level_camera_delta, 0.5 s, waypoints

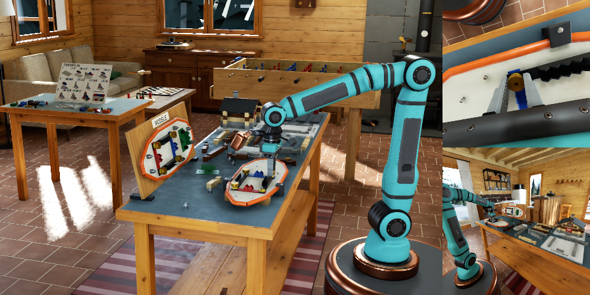R 193 674 1949, 0 100 0, -34 0 -94, 25. Base. Camera 735, 0 28 96, 100 0 0

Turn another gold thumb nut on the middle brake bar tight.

R499500500500631500475 B500500500
